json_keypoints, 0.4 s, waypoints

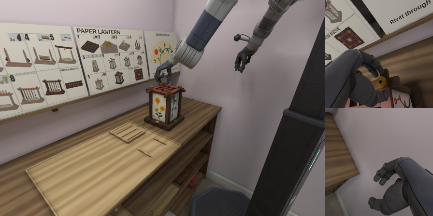R 303 -199 328, 0 0 -100, 83 -56 0, 34, tips 15 23 125, 24 71 126, 6 71 125, -10 40 67, -21 39 60. L 568 157 233, 0 -1 -100, -79 -62 1, 34, tips 16 -22 125, 24 -71 125, 6 -71 125, -10 -41 65, -21 -39 60. Base. Camera -255 693 498, 76 -49 -41, -53 -85 3
{"right": {"points": [302.4, -198.2, 447.8, 280.4, -183.6, 327.7, 324.9, -213.6, 327.9], "thumb": [14.9, 22.6, 124.6], "index": [23.8, 71.3, 125.5], "middle": [6.3, 71.2, 125.1], "ring": [-9.8, 40.2, 66.6], "little": [-21.2, 39.2, 59.9]}, "left": {"points": [568.2, 158.2, 352.5, 546.9, 140.4, 232.7, 589.5, 173.7, 232.4], "thumb": [15.6, -22.1, 124.7], "index": [23.6, -71.0, 125.3], "middle": [6.1, -71.2, 125.3], "ring": [-9.7, -40.7, 64.8], "little": [-21.2, -38.8, 59.6]}, "base": [0.0, 0.0, 0.000]}

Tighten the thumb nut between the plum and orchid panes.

{"right": {"points": [303.0, -198.4, 447.5, 280.9, -183.7, 327.4, 325.5, -213.7, 327.6], "thumb": [15.0, 22.8, 124.6], "index": [23.7, 70.9, 125.5], "middle": [6.3, 70.7, 125.0], "ring": [-9.9, 41.1, 66.1], "little": [-21.3, 39.1, 59.7]}, "left": {"points": [568.1, 157.2, 351.7, 564.2, 130.2, 231.7, 571.1, 183.9, 231.6], "thumb": [15.4, -22.0, 124.7], "middle": [6.1, -71.3, 125.2], "ring": [-9.7, -40.8, 65.6], "little": [-20.9, -38.8, 59.6]}}
